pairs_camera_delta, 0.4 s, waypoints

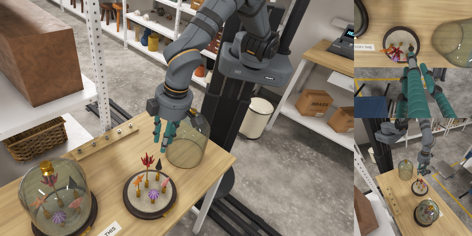R -43 77 706, -19 73 66, -3 -67 74, 34. Base. Camera 759, 12 -75 -65

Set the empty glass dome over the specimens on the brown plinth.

position x=+4 y=-23 z=-20 rotation rx=+0.1 ry=+0.1 rz=+0.0 | base forward=+0 left=+0 turn_left=+0.0
